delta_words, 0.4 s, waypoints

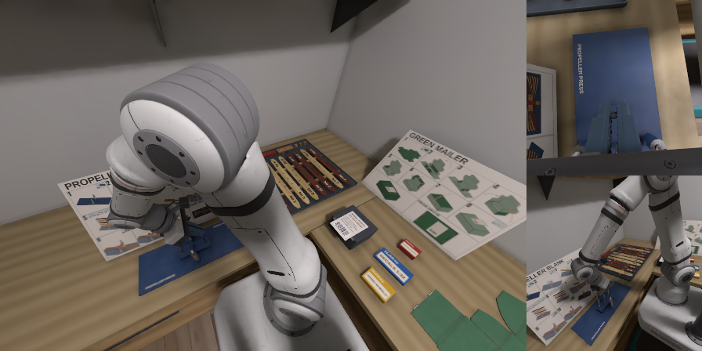R -213 546 279, 45 87 22, 44 0 -90, 5. Base. Camera 660, 0 71 70, 100 0 0

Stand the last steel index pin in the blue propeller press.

R down 4 tipaway 0 close 5 B500500500
